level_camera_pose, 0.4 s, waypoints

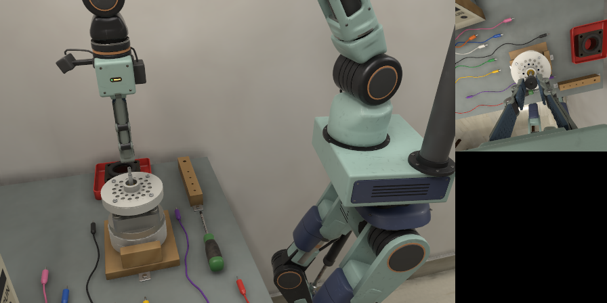R -197 391 684, 0 100 -1, -27 1 96, 27. Base. Camera 642, 0 51 86, 100 0 0
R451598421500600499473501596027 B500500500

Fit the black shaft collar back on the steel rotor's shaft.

R451601420500600499473501596000
